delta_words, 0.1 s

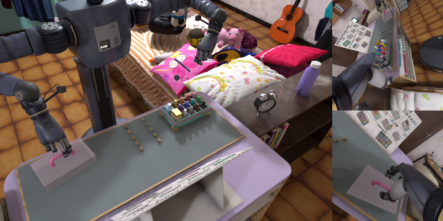R -354 715 563, 0 100 0, 68 0 -74, 50, tips 16 14 125, 24 79 126, 7 79 126, -10 40 66, -22 39 60. L 197 670 1093, 0 100 0, 54 0 84, 24, tips 15 -27 124, 24 -66 125, 6 -66 125, -10 -40 66, -21 -39 60. Base. Camera 831, 2 68 73, 100 -3 0

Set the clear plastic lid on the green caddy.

R left 11 down 2 near 7 tipaway 0t500500500i500500500m500500500r500500500l500500500 L right 0 open 1t500500500i500500500m500500500l500500500 B500500500
